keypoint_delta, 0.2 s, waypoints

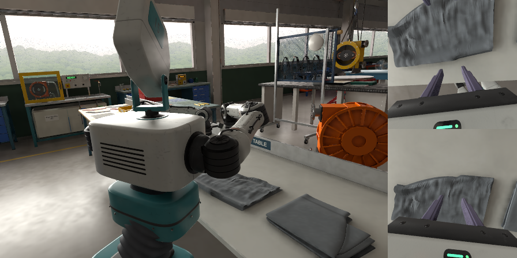R 187 471 1179, 12 99 8, 60 -1 -80, 57. L 33 474 1066, 0 100 2, 60 1 -80, 58. Base. Camera 1417, -1 25 97, 100 5 0

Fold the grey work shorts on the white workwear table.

R500500500500500500500500500 L499500500500500500500500500 B501500494
